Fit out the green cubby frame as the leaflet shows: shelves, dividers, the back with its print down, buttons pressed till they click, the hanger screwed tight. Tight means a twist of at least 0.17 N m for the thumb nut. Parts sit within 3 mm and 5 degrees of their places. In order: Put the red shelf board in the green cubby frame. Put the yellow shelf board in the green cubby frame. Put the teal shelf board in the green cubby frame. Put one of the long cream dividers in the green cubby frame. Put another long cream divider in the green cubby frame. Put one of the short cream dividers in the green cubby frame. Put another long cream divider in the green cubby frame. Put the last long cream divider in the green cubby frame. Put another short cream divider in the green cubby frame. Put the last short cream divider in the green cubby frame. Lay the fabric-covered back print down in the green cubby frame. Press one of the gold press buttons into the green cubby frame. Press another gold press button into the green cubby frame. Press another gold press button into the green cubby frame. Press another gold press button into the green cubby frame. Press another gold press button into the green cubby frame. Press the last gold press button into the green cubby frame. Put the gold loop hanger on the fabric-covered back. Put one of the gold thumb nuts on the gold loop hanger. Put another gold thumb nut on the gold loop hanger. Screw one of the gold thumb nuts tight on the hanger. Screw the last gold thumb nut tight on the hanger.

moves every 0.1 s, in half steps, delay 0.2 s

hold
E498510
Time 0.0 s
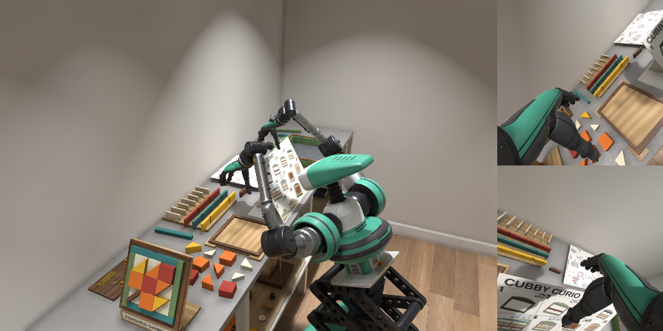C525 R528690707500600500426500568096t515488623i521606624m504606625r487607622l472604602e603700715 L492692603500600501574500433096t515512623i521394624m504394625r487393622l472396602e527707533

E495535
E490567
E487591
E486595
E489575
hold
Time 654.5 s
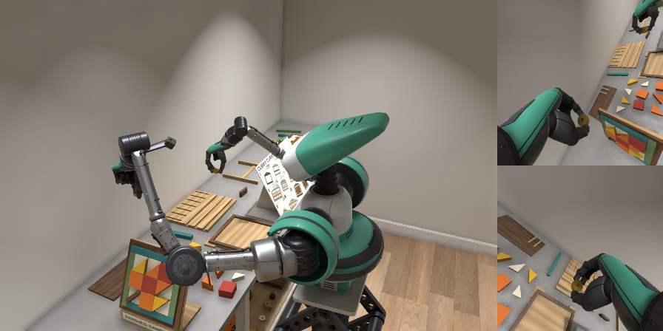C525 R472684628500600501410500543017t515529624i524562625m506561624r490543556l478542551e558687634 L421649519500600500550500414009t516469624i516436625m507455563r490457556l478458551e463666455

B500444500
B500442500
B500440500
B500438500
B500437500
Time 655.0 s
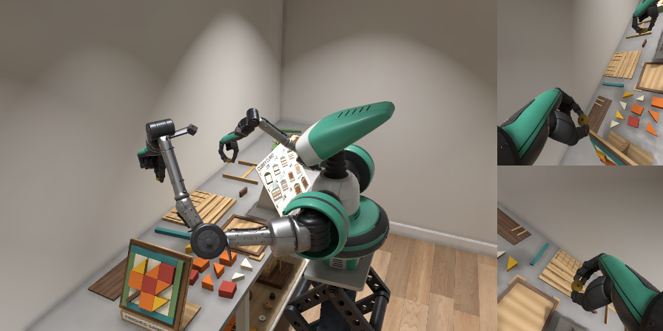C525 R484684653500600501410500543017t515529624i524562625m506561624r490543556l478542551e570687659 L433649545500600500550500414009t516469624i516436625m507455563r490457556l478458551e475666480

B500436500
B500435500
B500433500
B499432500
B499431500
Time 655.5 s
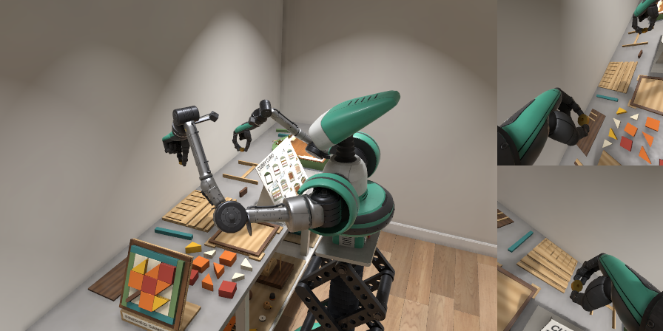C525 R498684683500600501410500543017t515529624i524562625m506561624r490543556l478542551e584687688 L447649574500600500550500414009t516469624i516436625m507455563r490457556l478458551e489666509

Rt500512497m500496499 B500431500
B500430500
B500429500
B500428500
B500428500
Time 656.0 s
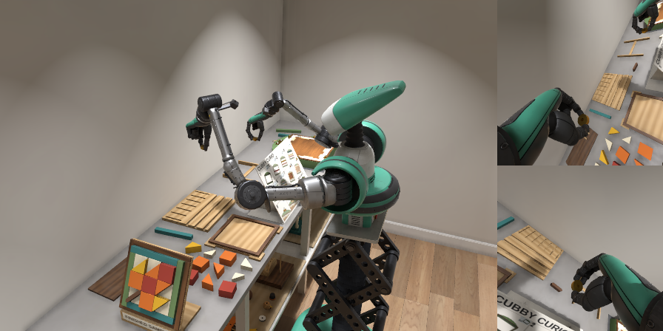C525 R513684714500600501410500543017t514530624i524562625m506562625r490543556l478542551e599687720 L463649606500600500550500414009t516469624i516436625m507455563r490457556l478458551e504666541

B500428500
B500427500
B500427500
B500428500
B500428500
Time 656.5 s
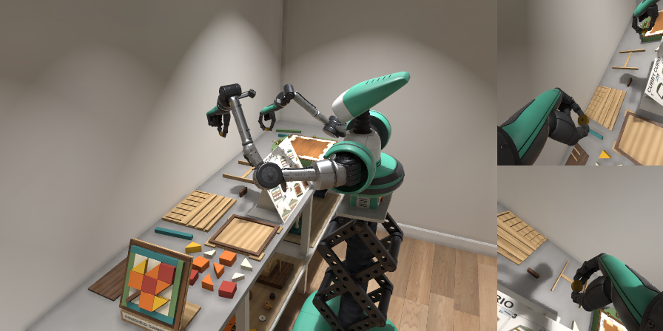C525 R529684748500600501410500543017t514530624i524562625m506562625r490543556l478542551e614687753 L478649639500600500550500414009t516469624i516436625m507455563r490457556l478458551e519666574

B500428500
B500428500
B500429499
B500430500
B500431500
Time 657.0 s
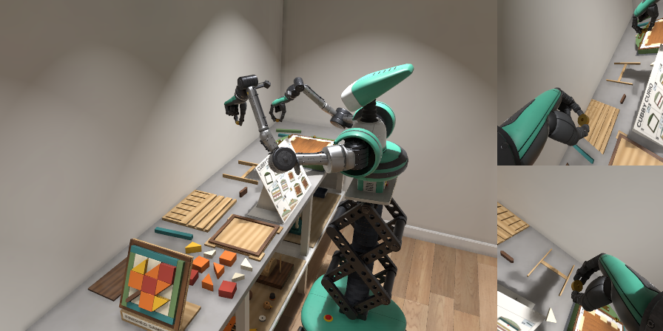C525 R544684781500600501410500543017t514530624i524562625m506562625r490543556l478542551e630687786 L494649672500600500550500414009t516469624i516436625m507455563r490457556l478458551e535666607

B500431500
B499432500
B500434500
B500435500
B500436500
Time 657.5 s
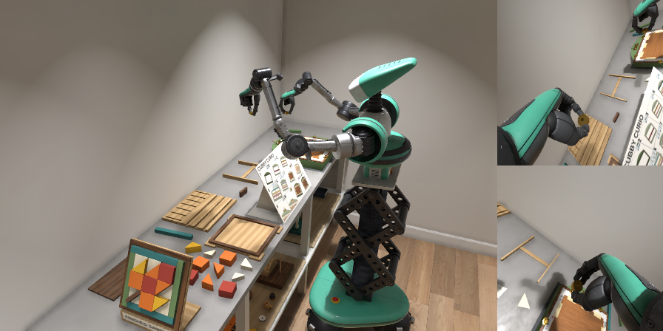C525 R560684813500600501410500543017t514530624i524562625m506562625r490543556l478542551e645687818 L509649704500600500550500414009t516469624i516436625m507455563r490457556l478458551e550666639

B500437500
Rt502511497 B500439500
B500441500
B500443500
B500444500
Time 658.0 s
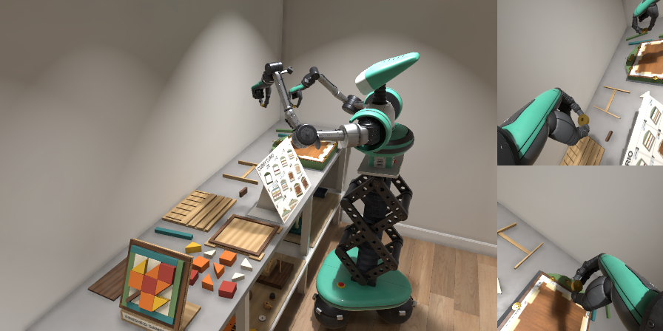C525 R573684842500600501410500543017t514529624i524562625m506562625r490543556l478542551e659687847 L523649733500600500550500414009t516469624i516436625m507455563r490457556l478458551e564666668

B500446500
B500448500
B500450500
B500452500
B500455500
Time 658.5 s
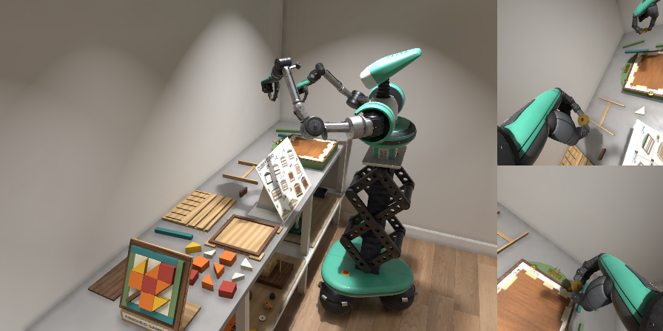C525 R585684867500600501410500543017t515529624i524562625m506562625r490543556l478542551e671687872 L535649758500600500550500414009t516469624i516436625m507455563r490457556l478458551e576666694

B500457500
B500459500
B500462500
B500465500
B500467500
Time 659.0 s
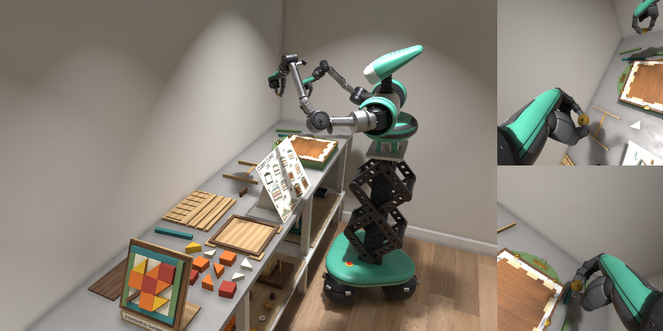C525 R595684887500600501410500543017t515529624i524562625m506562625r490543556l478542551e681687893 L544649778500600500550500414009t516469624i516436625m507455563r490457556l478458551e586666714

B500469500
B499472500
B500475500
B500478500
B500481500
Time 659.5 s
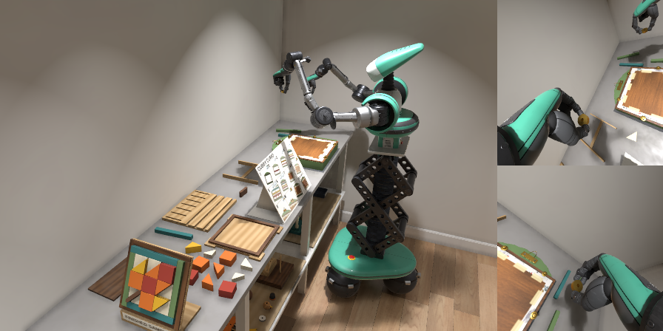C525 R601684901500600501410500543017t515529624i524562625m506562625r490543556l478542551e688687908 L551649793500600500550500414009t516469624i516436625m507455563r490457556l478458551e593666729

B500484500
B500486500
B500489500
B500492500
B500495500
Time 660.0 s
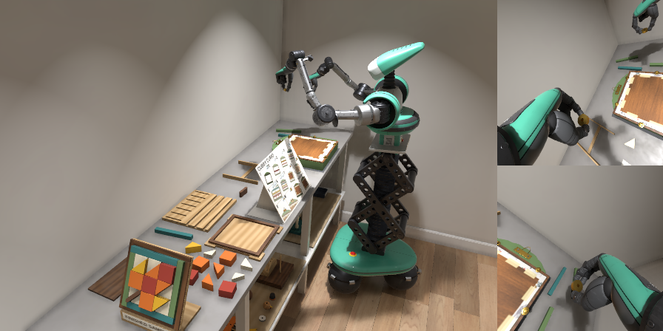C525 R605684909500600501410500543017t515529624i524562625m506562625r490543556l478542551e692687916 L555649800500600500550500414009t516469624i516436625m507455563r490457556l478458551e597666738

hold
hold
hold
L500512509e501502493
L500528522500498500500e502504486
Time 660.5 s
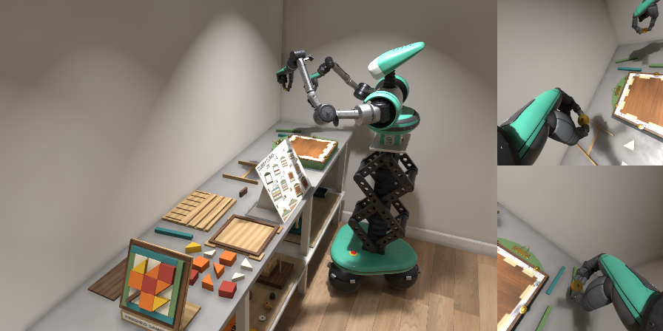C525 R606684910500600501410500543017t515529624i524562625m506562625r490543556l478542551e693687919 L555649802500600500550500414009t516469624i516436625m507455563r490457556l478458551e598666740

L499552538500496500500
L499570552500496500500
L497586562500494500500
L495592567500494500500
L497594568502494499500
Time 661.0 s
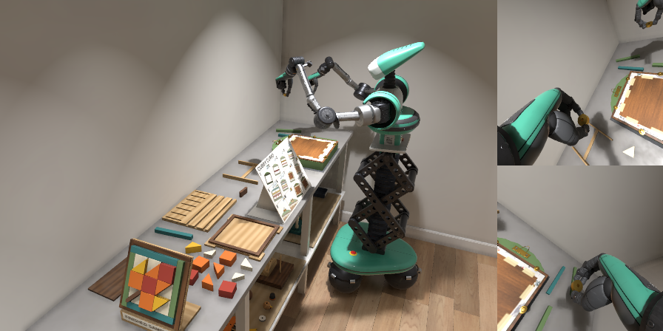C525 R606684910500600501410500543017t515529624i524562625m506562625r490543556l478542551e693687918 L555661810500600500552500415009t516469624i516436625m507455563r490457556l478458551e598670739

L497592568502494499500
L497592568501494502500
L497594568501494502500
L497594568501494502500
L497592566500494500500
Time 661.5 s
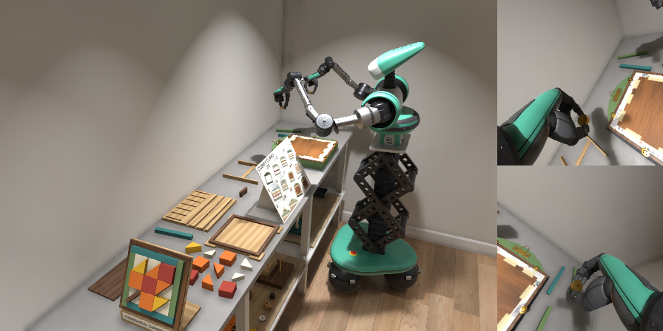C525 R606684910500600501410500543017t515529624i524562625m506562625r490543556l478542551e693687918 L554685828500600500557500418009t516469624i516436625m507455563r490457556l478458551e599681744

L497592568500494500500
L496592569500492500500
L496594569501492502500e510526539
L495592567501494502500
L497594566503494501500
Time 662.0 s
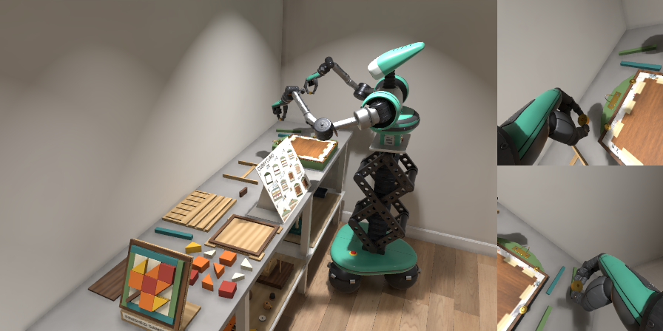C525 R606684910500600501410500543017t515529624i524562625m506562625r490543556l478542551e693687918 L553709845501600499562499421009t516469624i516436625m507455563r490457556l478458551e601690754

L497594566503494501500
L497592566501492502500
L496590560501492502500
L498582546
L499572530
